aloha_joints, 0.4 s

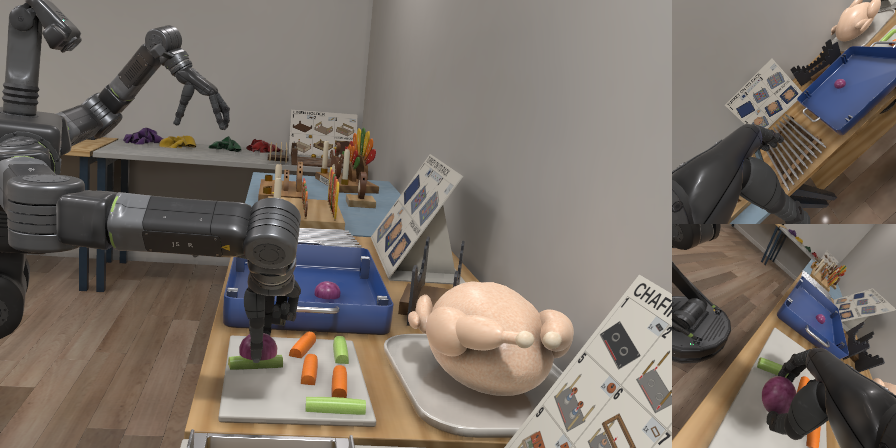R joints 100 85 -96 63 127 -92 -92, 376 -574 938, 0 0 -100, 31 95 0, 49, tips 15 15 124, 24 79 125, 6 79 125, -9 40 59, -21 40 54. L joints 105 64 -53 107 96 -98 21, 420 290 1184, 0 0 -100, -91 42 0, 96, tips 15 12 123, 21 -106 124, 4 -106 125, -13 -107 122, -28 -104 102. Torso joints 251. Base. Camera 113 -1554 1349, 35 91 -21, 94 -34 8
[1.833, 1.121, -0.922, 1.860, 1.674, -1.714, 0.358, 1.00, 0.015, 0.012, 0.123, 0.021, -0.106, 0.124, 0.004, -0.106, 0.125, -0.013, -0.107, 0.122, -0.028, -0.104, 0.102, 1.750, 1.475, -1.668, 1.105, 2.218, -1.610, -1.607, 0.51, 0.015, 0.015, 0.124, 0.024, 0.079, 0.125, 0.006, 0.079, 0.125, -0.009, 0.040, 0.059, -0.021, 0.040, 0.054, 0.251, 0.000, 0.000, 0.000]

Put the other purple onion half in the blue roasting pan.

[1.833, 1.121, -0.922, 1.860, 1.674, -1.714, 0.358, 1.00, 0.015, 0.012, 0.123, 0.021, -0.106, 0.124, 0.004, -0.106, 0.125, -0.013, -0.107, 0.122, -0.028, -0.104, 0.102, 1.775, 1.516, -1.595, 1.460, 2.141, -1.391, -1.133, 0.36, 0.015, 0.029, 0.122, 0.023, 0.072, 0.124, 0.006, 0.071, 0.123, -0.010, 0.041, 0.056, -0.021, 0.041, 0.052, 0.251, 0.000, 0.000, 0.000]
